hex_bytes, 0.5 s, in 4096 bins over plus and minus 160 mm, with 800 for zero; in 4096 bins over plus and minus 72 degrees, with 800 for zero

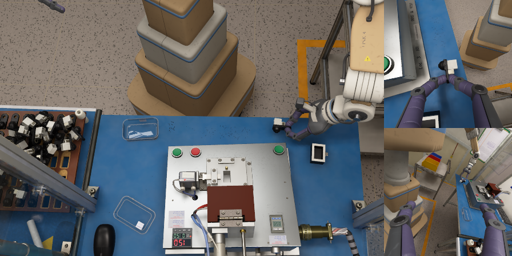R -384 785 701, 88 43 -21, -3 -40 -92, 126, tips 0 -74 146, 0 74 147. L 189 1009 405, -52 85 12, 23 0 97, 0, tips 0 8 145, 0 -8 145. Camera 1063, -7 92 38, 100 8 0

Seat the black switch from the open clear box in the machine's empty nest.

8008008008008008000008008008008008008008357FB7B381780E943FFD800800800800800800
